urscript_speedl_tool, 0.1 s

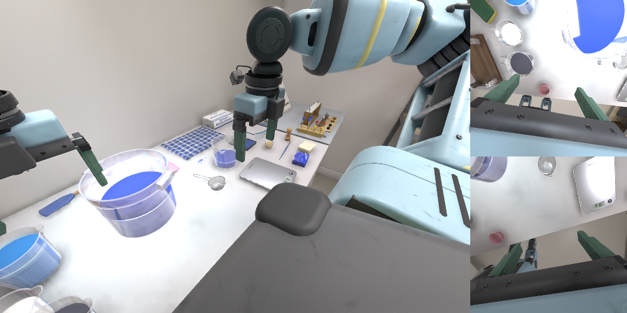R 51 209 338, -1 100 1, 66 0 75, 110. L -275 202 170, -1 100 1, 66 0 75, 110. Base. Head -49 36. Camera 525, 0 59 81, 100 0 0

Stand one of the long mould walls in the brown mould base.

speedl(in_tool([-0.002, 0.005, 0.007, 0.00, 0.00, 0.00]), a=5) # right
rq_move(0) # right
speedl(in_tool([0.002, -0.008, 0.006, 0.00, 0.00, 0.00]), a=5) # left
rq_move(0) # left
set_base([0.000, 0.000, 0.00])
set_head([0.00, 0.00])
